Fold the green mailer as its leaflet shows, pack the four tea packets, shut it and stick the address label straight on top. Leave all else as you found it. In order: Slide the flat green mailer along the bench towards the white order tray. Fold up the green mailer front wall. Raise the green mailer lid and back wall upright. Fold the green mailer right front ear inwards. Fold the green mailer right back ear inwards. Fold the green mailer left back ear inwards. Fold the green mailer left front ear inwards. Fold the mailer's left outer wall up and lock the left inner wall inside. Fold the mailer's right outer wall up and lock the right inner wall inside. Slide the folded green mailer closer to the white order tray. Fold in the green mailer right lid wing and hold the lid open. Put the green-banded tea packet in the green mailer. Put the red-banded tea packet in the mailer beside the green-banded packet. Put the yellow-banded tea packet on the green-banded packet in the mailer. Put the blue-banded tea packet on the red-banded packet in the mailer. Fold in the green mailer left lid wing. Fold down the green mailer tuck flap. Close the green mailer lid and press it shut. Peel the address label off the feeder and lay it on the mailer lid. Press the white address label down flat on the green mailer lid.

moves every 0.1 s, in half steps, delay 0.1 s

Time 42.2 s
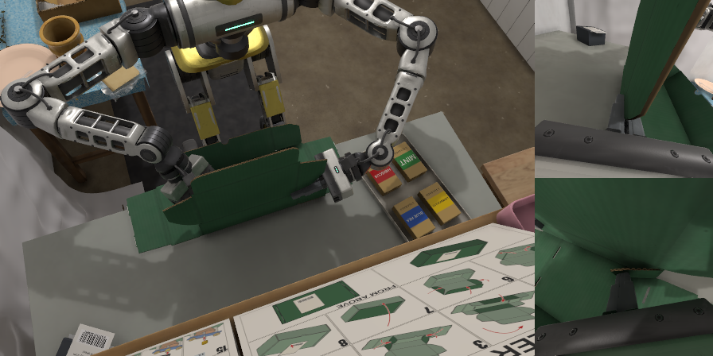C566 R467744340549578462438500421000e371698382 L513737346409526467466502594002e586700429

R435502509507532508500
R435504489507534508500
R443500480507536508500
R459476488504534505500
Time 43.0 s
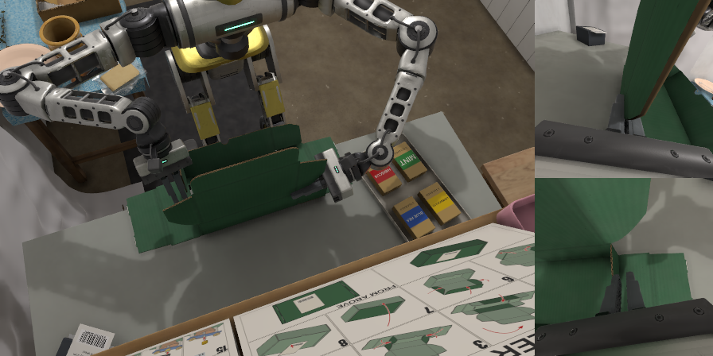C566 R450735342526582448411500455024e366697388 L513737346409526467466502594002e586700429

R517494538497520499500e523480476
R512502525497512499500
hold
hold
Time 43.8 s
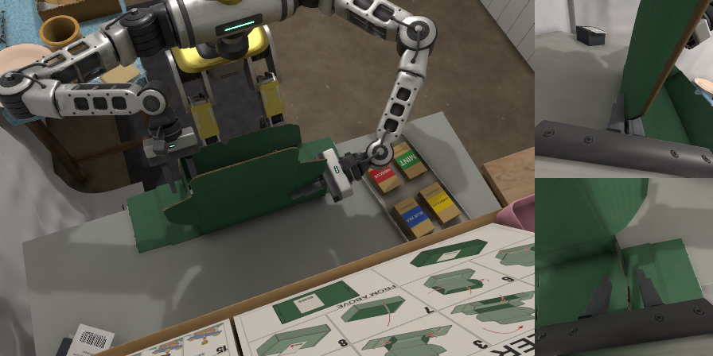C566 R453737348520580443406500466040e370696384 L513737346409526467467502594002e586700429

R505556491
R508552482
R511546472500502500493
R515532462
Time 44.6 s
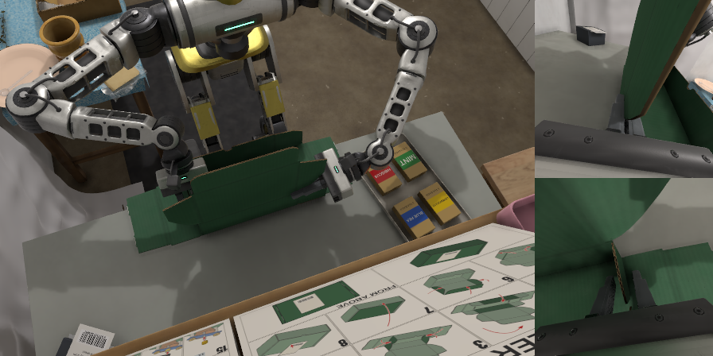C566 R458751336520581445406500466020e377699377 L513737346409527467466502594002e586700429

R505536491
R503534497
R503530497495502498480
hold
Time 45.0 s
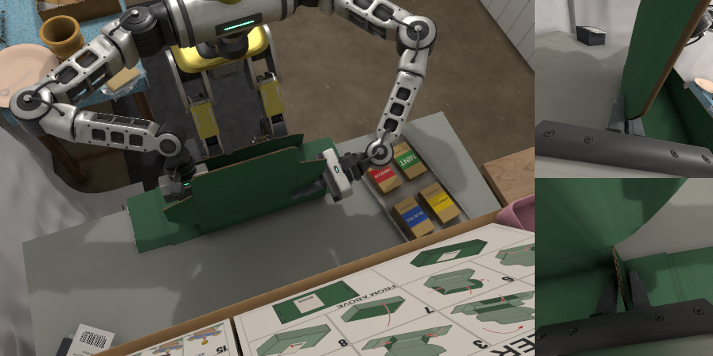C566 R459752335520582446406500466006e377699377 L513737347409527467466502594002e586700428

hold
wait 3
L499514503506500500517
L497506503
L498504501
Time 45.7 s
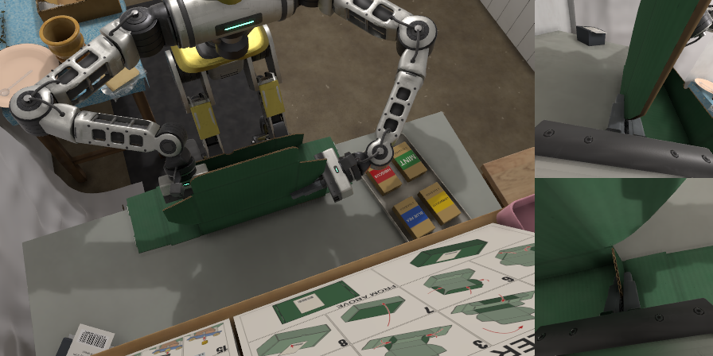C566 R459752335519582446406500466002e377700377 L513737347409527467466502594004e586700429

L506496498501500497500
L529494503503500492500e506472509
L554488511506500487500e512458519
Re502504499 L569484516507500484500e518460529
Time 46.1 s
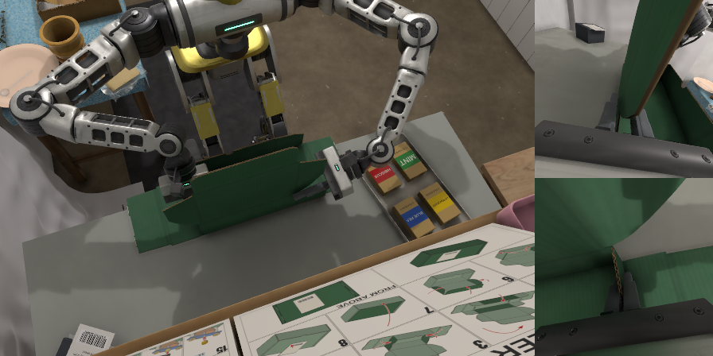C566 R459752335519582446406500466002e377700377 L516736348411531468466501594019e588695431

L570488515507500484489e515464526
L563500497507500484500
L551516478507500484493
L531536470507500484500
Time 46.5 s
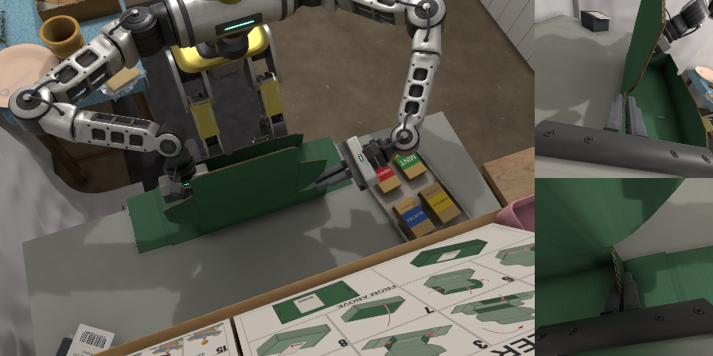C566 R459752335520582446406500466002e377698377 L530734350415542469466500594000e588689433

L514550475505500485500
L496558484505500485500
L486556497504500488500
L487540522503498492500
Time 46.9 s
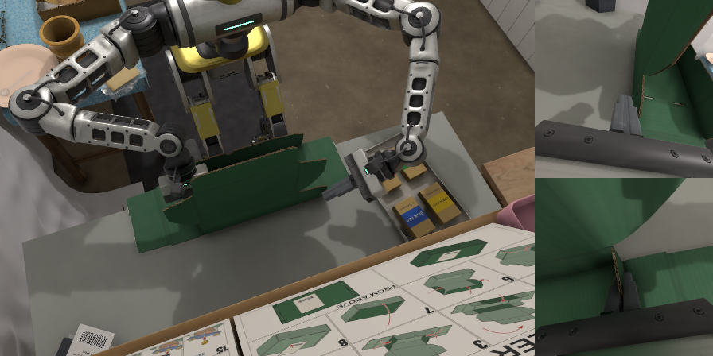C566 R459752335520582446406500466002e378698376 L532744346420552471467500594000e585691428

L492520546501494497500e525484535
L485506555501492502500e529476547
L471504552501490502500
L457504543501488502500
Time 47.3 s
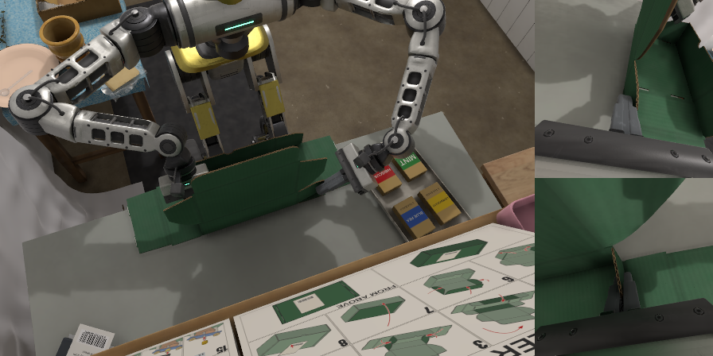C566 R459752335520582446406500465002e377699377 L530748354422554469463500593000e589689435

L446504532501486502500
L440504517501480502500
L441504502500474500500
L449502490500470500500
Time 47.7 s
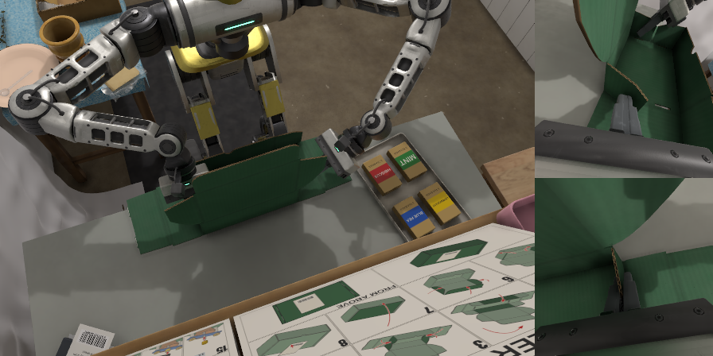C566 R459752335521582447407500464002e377698377 L518748361426553458450500587000e591685438

L458502482500466500500
L465502477500464500500
L472502472500462500500
L476500466502462499500
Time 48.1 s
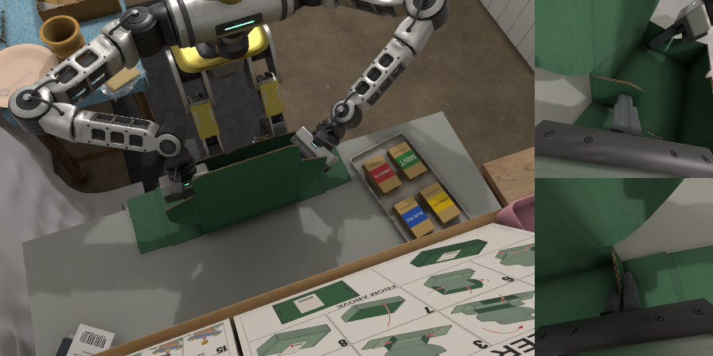C566 R459752335521582447406500465002e377698377 L509748358439553441430500571000e585680432

L479500463502464499500
L484500459502466499500
L491500461502470499500
L496500474502482499500
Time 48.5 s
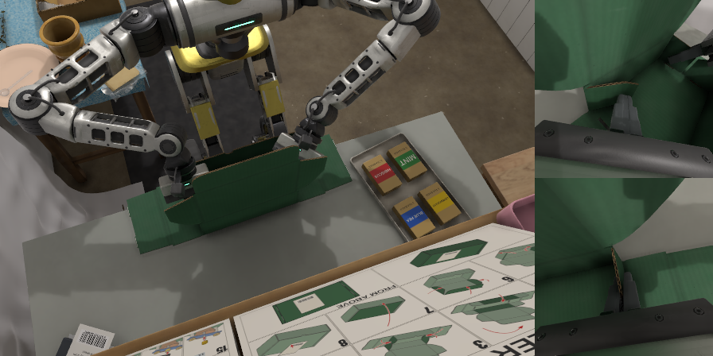C566 R459752335520582447406500465002e377698377 L505748352455554429415500553000e577677425

L501502491500496500500
L504504511498512501500
L508504527498524501500
L513504533498532501500
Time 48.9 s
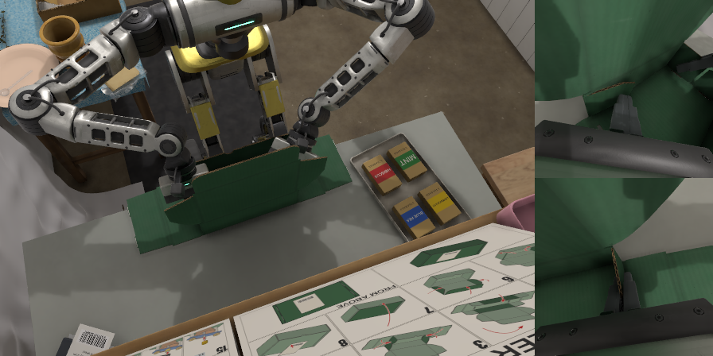C566 R459752335520582447406500465002e377698377 L505748350458554427413500550000e575676424

L517504532498534501500
L521504526501534502500
L523504521500534500500
L528504517500534500500
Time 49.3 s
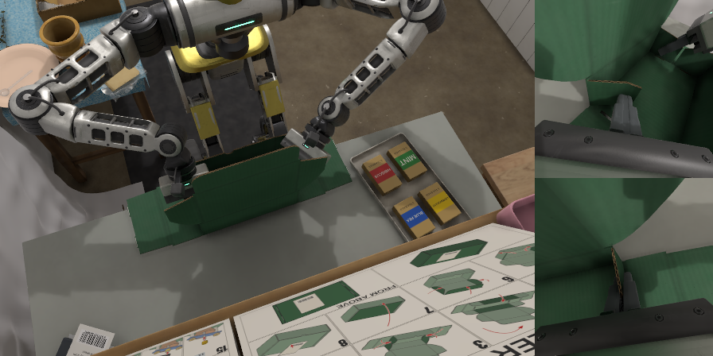C566 R459752335520582447406500465002e377698377 L508748357442553438427500569000e585680432

L532502515500532500500
L537502513502530499500
L543502515502528499500
L547502542504522494500e516486535
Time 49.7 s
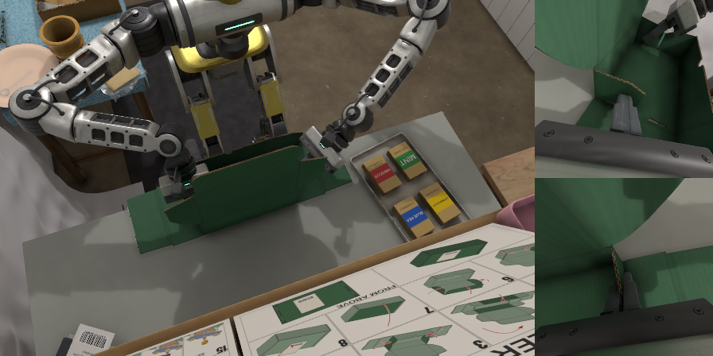C566 R459752335520582447406500465002e377698377 L515748361429553453445501584000e591685438

L546502574506514489500e518462555
L546498596509510484500e524462577
L545500603510508481500e526476589
L524502604510508481500e520482583
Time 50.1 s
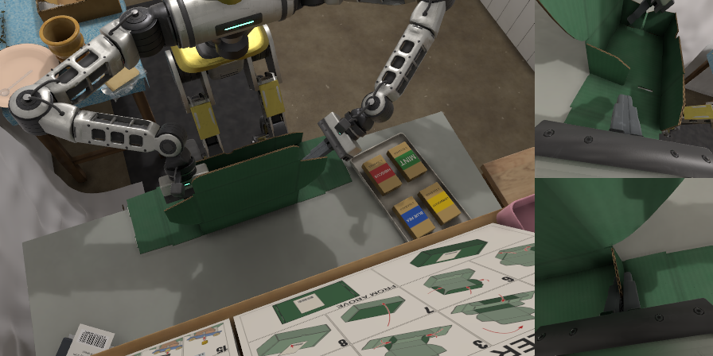C566 R459752335520582447406500465002e377698377 L526748378429561465457501590000e596679455

L498506598509510484500e510486565
L471508574509510484500e500484528
L453506544509508484500e489476487
L439504509507508486500e476468445
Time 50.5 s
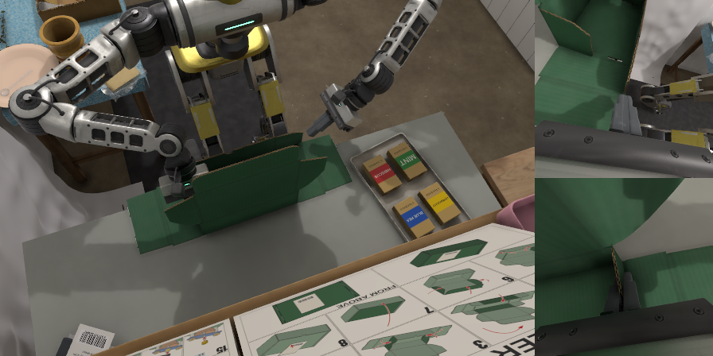C566 R459752335520582447406500465002e377699377 L524749396435571474463501593000e597676461

L438504484506506489500e468474424
L470504462505504491500e484504444
L511502446502502495500e502532471
L524502435502500495500e502534471
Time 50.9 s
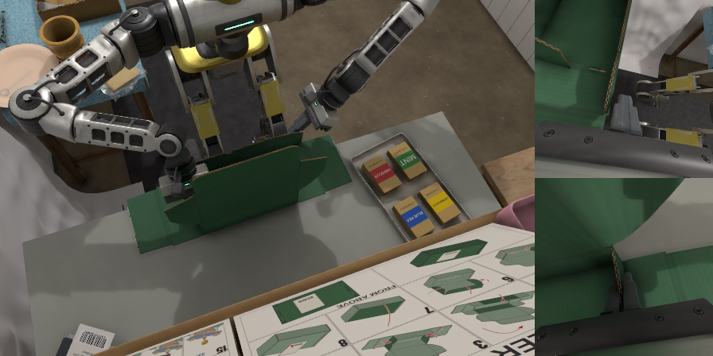C566 R459752335520582447406500465002e378698376 L515749394440577479467500594000e593673451

L508504428503500492500
L487504428503500492500
L470502434502500493500
L452502448502504493500
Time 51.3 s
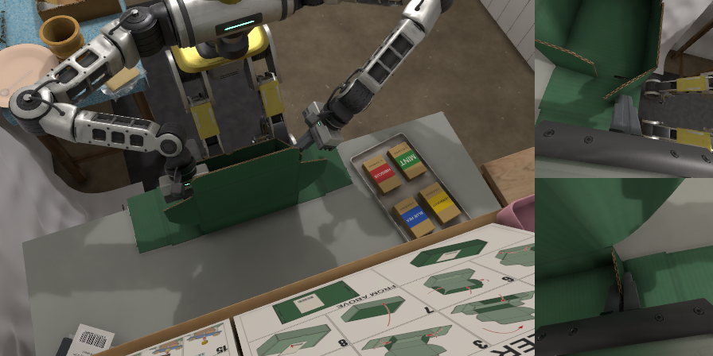C566 R459752335519582446406500466002e378698376 L517750380444580481467500594000e590677441

L440502461501508491500
L428502481503512490500
L427500501503514490500
R500528496490500497500 L440500517502512493500
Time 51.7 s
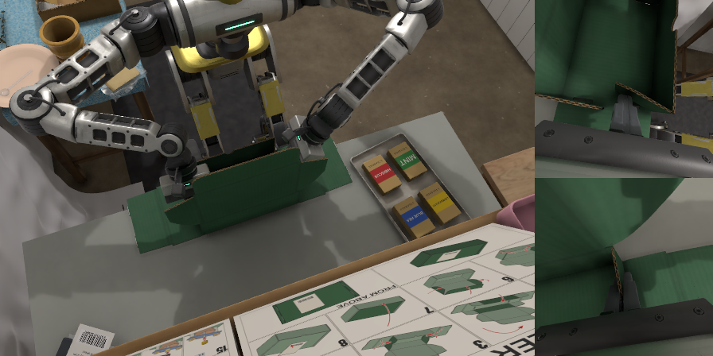C566 R459752335519582447406500466002e378698376 L503750372449585486474500597000e576674425

L455500527502510495500
L475502518501506497500
R498528494 L491502506
hold
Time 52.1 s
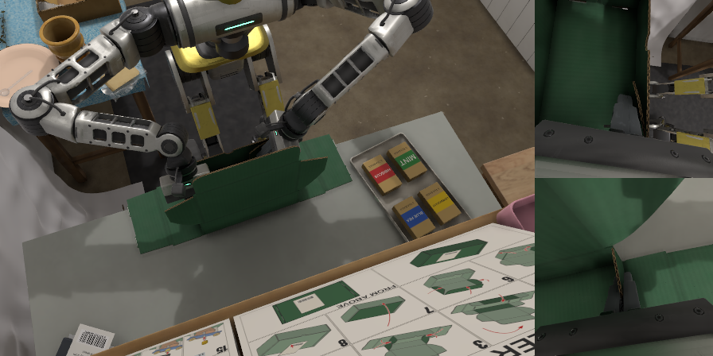C566 R459752335520582447406500466002e378698376 L495749376451586490480500598000e572671423

hold
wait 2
L499502496
hold
L499502496
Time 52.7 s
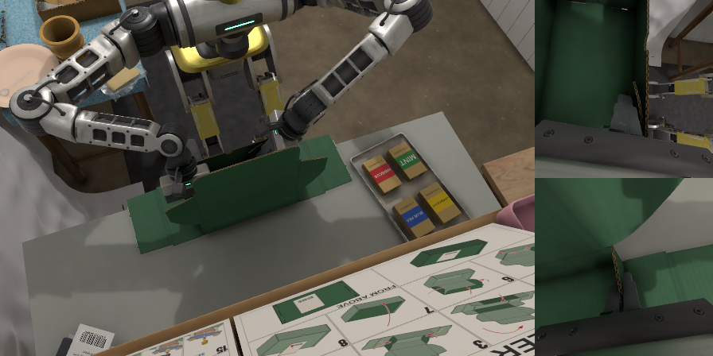C566 R459752335520582447406500466002e378698376 L495750376451586490480500598000e572671423

hold
hold
L522504480501496502500
L545504467500490504500e527516515
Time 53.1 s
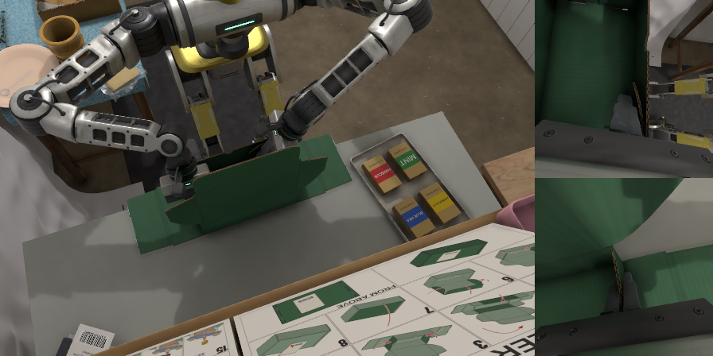C566 R459752335520582447406500466002e378698376 L495750376451586490480500598000e572671423

L560504472499486509500e539516528
L562504488497486510500e548516539
L564504505497488508500
L561502523497488508500
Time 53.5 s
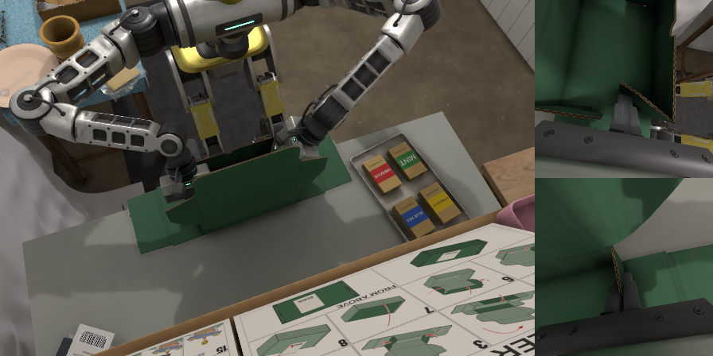C566 R459752335520582447406500466002e378698376 L506750372447583484471500596000e580675429

L558500544496488512500
L556502560494486517500
L558506572493486520500
L559510578491484521500e565572642
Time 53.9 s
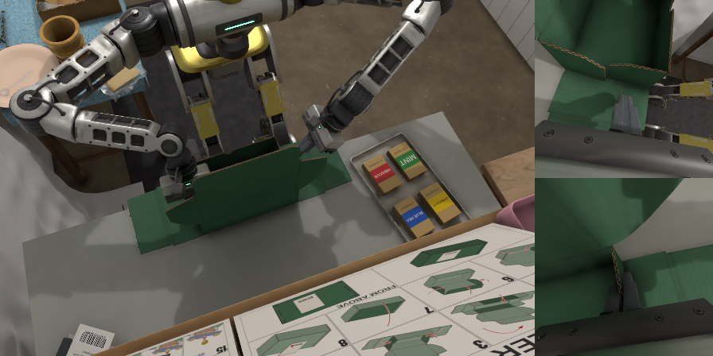C566 R459752335520582447406500466002e378698376 L519750381442578476462501593000e593679445

L557516579491484521500e552592658
L554524576492484518500e526588653
L543532560493488516500
L533538539496490512500
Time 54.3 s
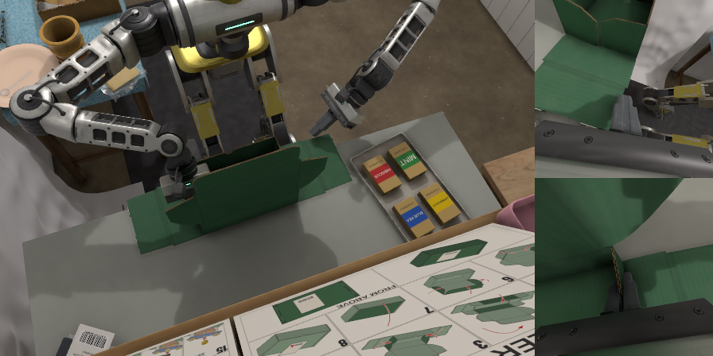C566 R459752335520582447406500466002e378698376 L532754400434565462451501587000e602698483

L519548516
L509552501
L502536495
L500514496
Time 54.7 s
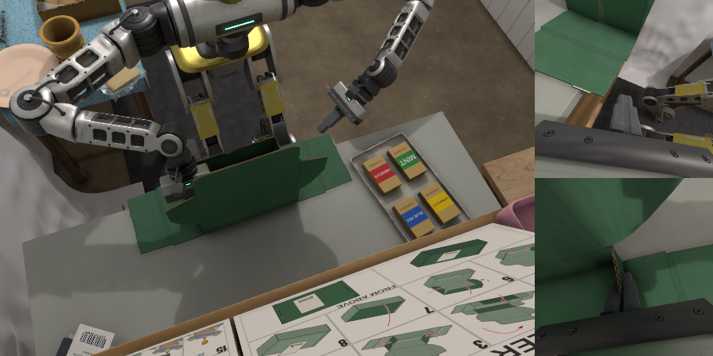C566 R459752335520582447406500466002e378698376 L535762403433561459448500585000e602701486

hold
hold
L504502483500496500500
L508502471500494500500
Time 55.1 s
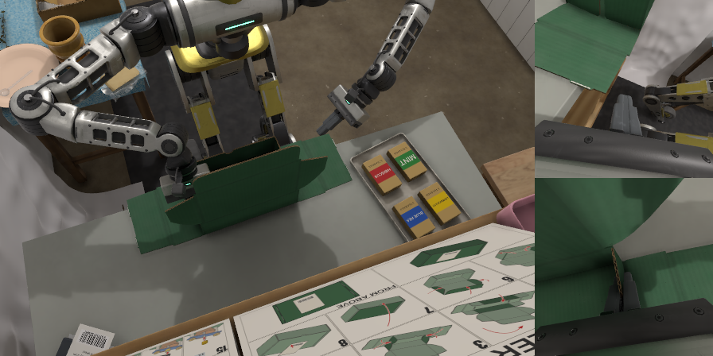C566 R459752335520582447406500466002e378698376 L535764403433562459448500585000e602702484

L511500461
L512496461
L509480475
L505458490
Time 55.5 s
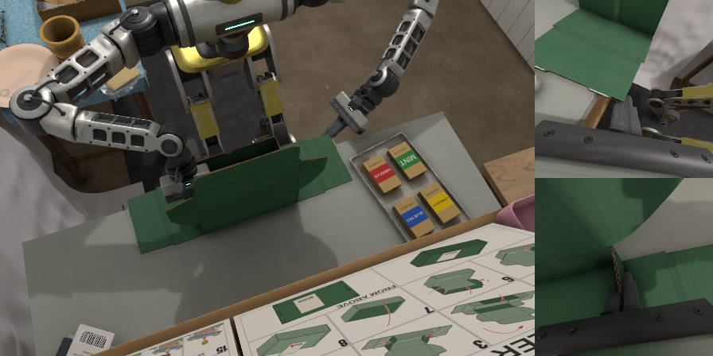C566 R459752335520582447406500466002e378698376 L537763396434562457446500584000e603701479

L496438495
L489430494
L481428490
L473430487
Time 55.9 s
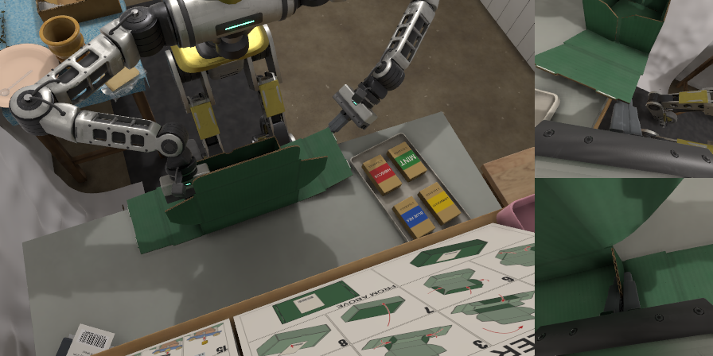C566 R459752335520582447406500466002e378698376 L537750395434562457445500584000e602698482

L466434479502494499500
L461438472502486499500
L458446465503478497500
L459458460505474496510
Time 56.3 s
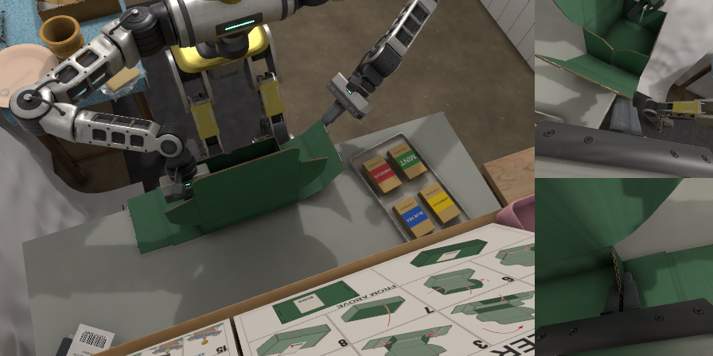C566 R459752335520582447406501466002e378698376 L531737392437562454442500581000e602693478

L465466445505470496500
L474472433505466496509
L477478425507462495500e461426418
L477484425507462497515e452432418
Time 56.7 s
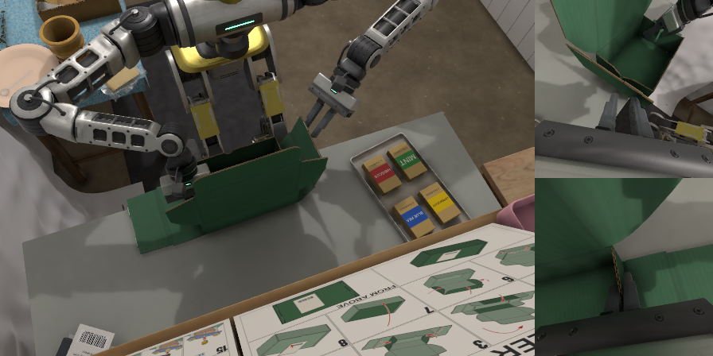C566 R459752335519582447406500466002e378698376 L523728379452567443424501565019e597677459

L478490427507460497500
L477494432507460497512
L477500442507460497500
L478506455509460496512
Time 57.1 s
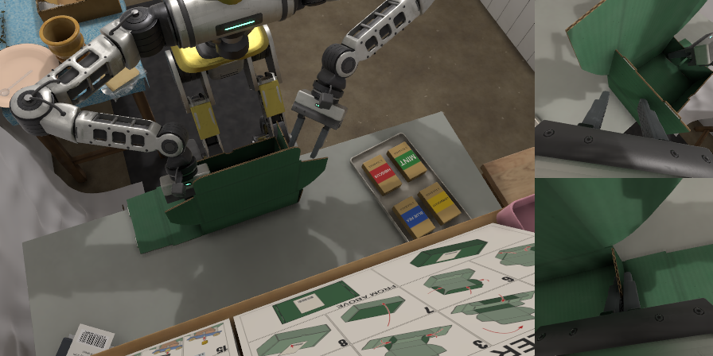C566 R459752335519582446406500466002e378698376 L519726367469571437410500544046e588668446

L483512468512462497500
L485514478512462497500
L485520484514462499500e443478454
L481524486514462499500
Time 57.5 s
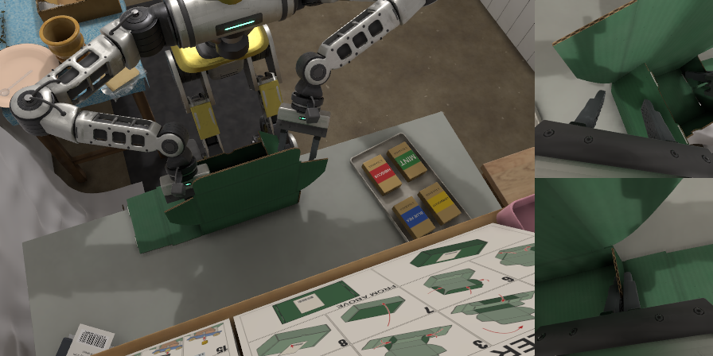C566 R459752335519582446406500467002e378698376 L515728360488576436402500518058e577664434

L480532488515462500500
L482538492515462500503
L486542493513462501503
L493546492512462502495
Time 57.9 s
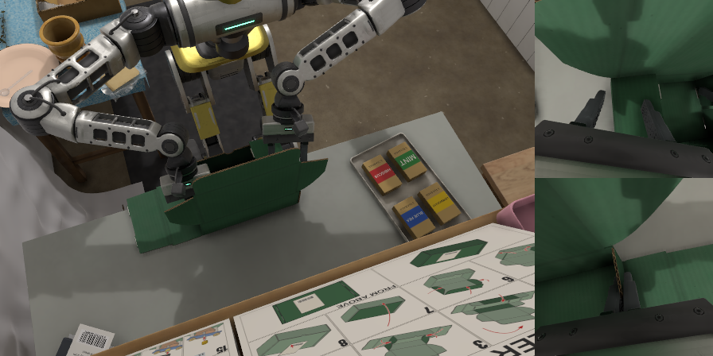C566 R459752335519582446406500467002e378698376 L511733358505583444400500491061e565662424

L499550492510464503500
L503556490508470503487
L508562488505482502500e480526476
L511566489504496500483
